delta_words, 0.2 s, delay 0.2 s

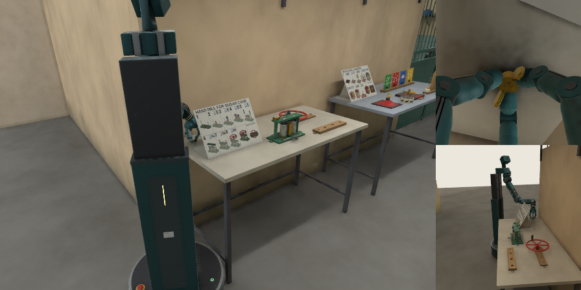R -186 774 1792, 0 100 0, -91 0 -42, 13, tips 0 -15 152, 14 8 151, -11 7 151. Base. Camera 797, -1 41 91, 100 3 0

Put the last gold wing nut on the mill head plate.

R up 11 tipaway 0 close 13t500515492i485490491m511493493 B500500500
